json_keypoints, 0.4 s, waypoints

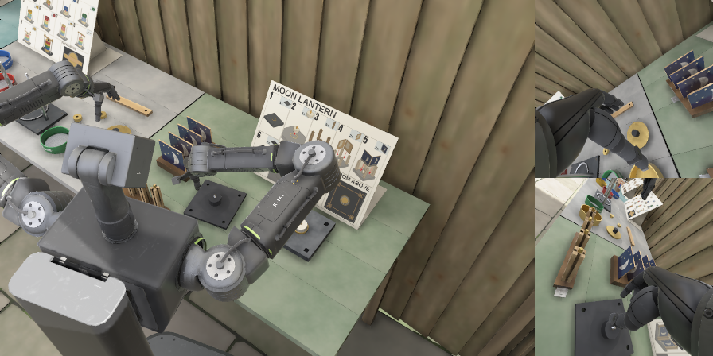R 410 46 936, 0 -1 -100, 70 71 -1, 19, tips 13 17 105, 13 60 105, 5 37 62, -9 34 55, -18 33 50. L 503 362 1035, 0 0 -100, -100 0 0, 81, tips 13 10 103, 18 -89 104, 3 -90 105, -11 -90 102, -24 -88 86. Base. Camera -366 -459 2020, 61 22 -76, 35 -94 1
{"right": {"points": [410.7, 47.2, 1056.4, 396.8, 32.0, 936.6, 424.1, 59.5, 936.2], "thumb": [12.8, 16.8, 104.6], "index": [12.9, 59.8, 105.2], "middle": [5.2, 36.6, 62.3], "ring": [-8.7, 33.6, 55.4], "little": [-18.2, 32.9, 49.6]}, "left": {"points": [502.3, 362.0, 1155.2, 452.4, 362.2, 1035.0, 553.0, 362.1, 1035.3], "thumb": [12.6, 10.3, 103.3], "index": [17.7, -89.1, 104.2], "middle": [3.4, -89.5, 105.2], "ring": [-10.6, -90.1, 102.1], "little": [-23.7, -87.9, 85.7]}, "base": [0.0, 0.0, 0.000]}

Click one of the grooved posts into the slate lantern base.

{"right": {"points": [392.0, 205.7, 1087.4, 385.5, 188.1, 967.3, 399.8, 223.8, 967.5], "thumb": [12.7, 17.5, 104.6], "index": [12.8, 61.3, 105.1], "middle": [5.2, 36.2, 63.2], "ring": [-8.2, 33.7, 56.0], "little": [-17.9, 32.9, 49.6]}, "left": {"points": [502.1, 361.9, 1155.7, 452.4, 361.9, 1035.4, 553.0, 361.9, 1035.9]}}
